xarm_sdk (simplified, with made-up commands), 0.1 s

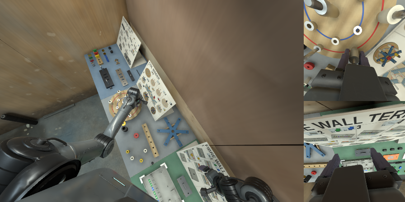R 221 -325 227, 0 0 -100, -50 -87 0, 94. L 443 294 82, 0 0 -100, 99 -17 0, 32. Base. Head 29 68. Camera 210 28 969, 33 18 -93, 48 -88 0
right.set_servo_cartesian([220.8, -324.5, 226.7, 179.9, -0.1, -30.0])
right.set_gripper_position(850)
left.set_servo_cartesian([443.4, 294.4, 82.3, 180.0, 0.2, 80.4])
left.set_gripper_position(286)
base.move(0.0, 0.0, 0.0)
head.move(28.9, 67.9)

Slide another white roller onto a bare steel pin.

right.set_servo_cartesian([220.8, -324.7, 226.9, 179.9, -0.1, -30.0])
left.set_servo_cartesian([443.3, 294.4, 81.7, 179.9, 0.1, 80.4])
left.set_gripper_position(397)
head.move(28.8, 67.9)
